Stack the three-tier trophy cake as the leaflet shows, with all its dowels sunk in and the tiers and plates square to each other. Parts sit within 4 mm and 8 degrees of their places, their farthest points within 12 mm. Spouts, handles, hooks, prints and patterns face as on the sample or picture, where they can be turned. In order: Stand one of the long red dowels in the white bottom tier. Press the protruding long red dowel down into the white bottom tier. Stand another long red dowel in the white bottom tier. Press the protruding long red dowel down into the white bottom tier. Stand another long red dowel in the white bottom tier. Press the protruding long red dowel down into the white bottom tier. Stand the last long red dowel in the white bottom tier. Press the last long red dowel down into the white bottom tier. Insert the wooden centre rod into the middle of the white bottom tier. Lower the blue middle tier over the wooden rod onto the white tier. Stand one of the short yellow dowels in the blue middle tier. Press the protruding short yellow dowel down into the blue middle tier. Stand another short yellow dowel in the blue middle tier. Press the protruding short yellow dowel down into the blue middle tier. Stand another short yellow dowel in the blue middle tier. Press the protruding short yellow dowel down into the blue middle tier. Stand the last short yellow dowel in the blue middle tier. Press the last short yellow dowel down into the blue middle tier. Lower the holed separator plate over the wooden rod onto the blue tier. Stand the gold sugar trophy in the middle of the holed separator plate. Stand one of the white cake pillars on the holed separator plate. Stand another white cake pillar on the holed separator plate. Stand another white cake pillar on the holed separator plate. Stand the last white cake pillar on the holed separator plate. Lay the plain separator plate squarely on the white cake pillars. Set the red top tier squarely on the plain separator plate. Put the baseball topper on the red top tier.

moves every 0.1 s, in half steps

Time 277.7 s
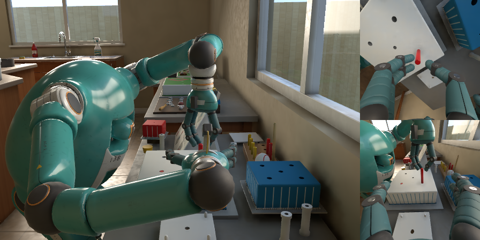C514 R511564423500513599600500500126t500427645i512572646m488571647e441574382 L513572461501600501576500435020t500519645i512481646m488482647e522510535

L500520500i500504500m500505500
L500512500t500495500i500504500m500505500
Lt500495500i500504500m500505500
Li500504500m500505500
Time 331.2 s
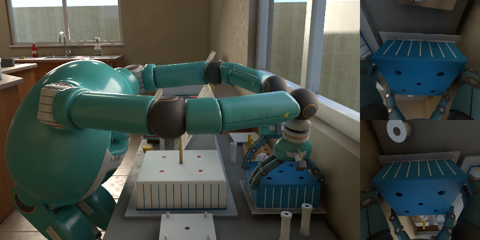C514 R568594444501596526400500502126t500412637i512587637m488587638e493542418 L567595469500596474600499497126t500587637i512411637m488413638e533533551

R500488500 L498488498
R502480502 L498480500
R500470502 L498470500500500500500
R496452503500500498500 L496454502
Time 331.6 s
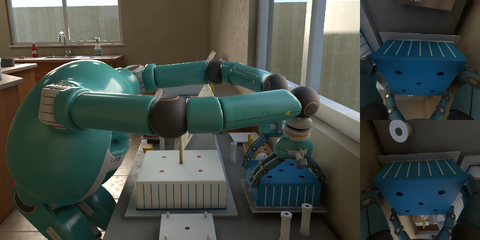C514 R568592443500597526400500502126t500412637i512588637m488587638e493541418 L567593469500597474600500497126t500587638i512411637m488413638e533532551

R489442505 L490442501
R481428508 L479428506
R471424511 L467424510
R456430513 L454430513
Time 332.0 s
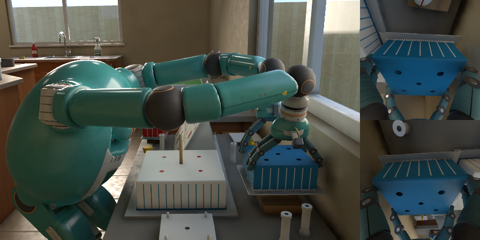C514 R564579445501596526400500502126t500412637i512588637m488587638e491535414 L564580470500597474600499497126t500587638i512411637m488413638e532525554

R448440516e471474460 L446440514
R445444518e470474464 L444444513e492458529
R445444520e472474468 L444444515
R445442520e473476471 L444442515
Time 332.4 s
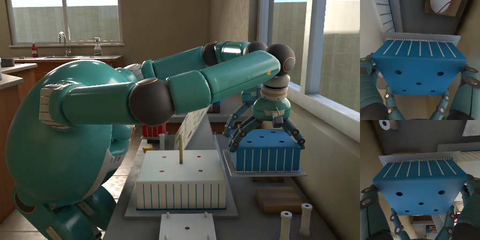C514 R553568448501597526400501502126t500412637i512588637m488587638e485530406 L553569473501597474600499497126t500587638i512411637m488413638e531516561

R445448520e475478475 L442448515e497482512
R445446518e474474479 L444444513e490468519
R445444520m500477509e476476481 L444446513e488464519
R445442520e478474485 L444442515e486462518
